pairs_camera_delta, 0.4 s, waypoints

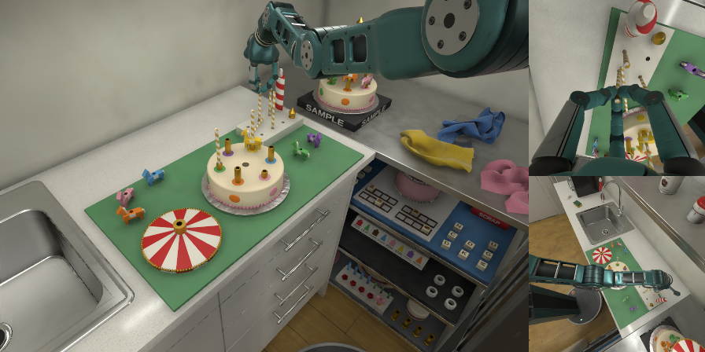R -14 -268 1050, -6 71 70, 52 62 -59, 2, tips 0 -9 152, 9 5 152, -8 5 152. Base. Camera 654, 2 -75 -66

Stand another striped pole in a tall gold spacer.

position x=-1 y=-23 z=-25 grip=+26 thumb thumb_x=+0 thumb_y=+25 thumb_z=-17 index index_x=-31 index_y=-18 index_z=-27 middle middle_x=+31 middle_y=-18 middle_z=-28 | base forward=+0 left=+0 turn_left=+0.0
